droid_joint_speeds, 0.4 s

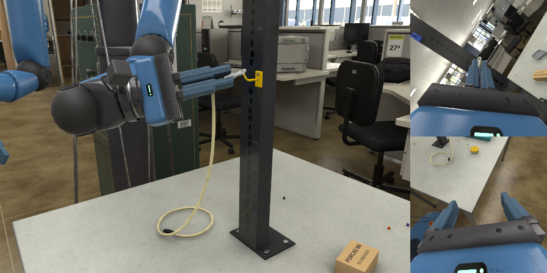R joints 15 -5 105 52 -83 96, 488 -142 144, 42 70 -58, 90 -41 16, 94. L joints -11 29 58 -101 -105 -159, 582 337 315, -7 98 20, 35 21 -91, 7. Torso joints 715. Base. Camera 1086 327 391, -95 -4 -32, -3 100 -2

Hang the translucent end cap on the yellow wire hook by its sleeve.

[0.00, 0.00, 0.00, 0.00, 0.00, 0.00, 0.00, 0.05, -0.02, -0.24, -0.23, 0.02, 0.01, 1.00, 0.000, 0.000, 0.000, 0.000]
